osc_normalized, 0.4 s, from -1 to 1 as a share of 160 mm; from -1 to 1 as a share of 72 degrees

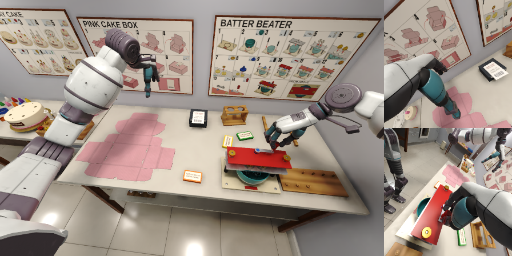R 531 -303 246, 1 1 -100, -1 100 1, 16, tips 22 39 153, 34 75 154, 9 76 154. L 743 287 348, 0 0 -100, -100 0 0, 119, tips 21 13 152, 30 -130 154, 6 -130 154. Base. Camera 107 10 748, 68 8 -73, 12 -99 0

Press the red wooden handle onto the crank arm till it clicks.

[0.000, -0.007, -0.072, 0.000, 0.000, 0.000, 0.98, 0.000, 0.000, 0.000, 0.000, 0.000, 0.000, 0.000, 0.000, 0.000, 0.000, 0.000, 0.000, 0.000, 0.000, 0.000, -1.00, 0.000, 0.000, 0.000, 0.000, 0.000, 0.000, 0.000, 0.000, 0.000, 0.000, 0.000, 0.000]
